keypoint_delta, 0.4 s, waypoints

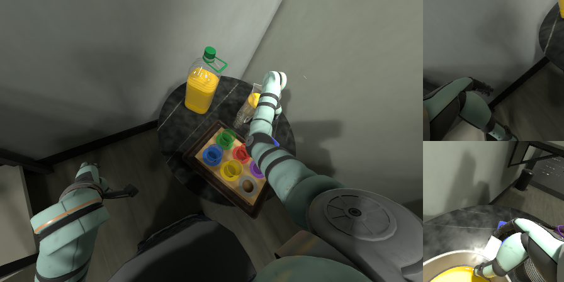R 443 520 443, 21 90 39, 58 20 -79, 45, tips 13 4 105, 17 61 105, 3 63 106. L -201 471 62, 0 100 0, 63 0 -78, 81, tips 13 10 103, 18 -89 104, 3 -89 105. Base. Head -29 39. Camera 1043, 21 89 41, 97 -23 0

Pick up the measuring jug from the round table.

R499503498509501490492496515t507528497i499478493m500485496 L500500499499499501499499501 B500500500 E501500
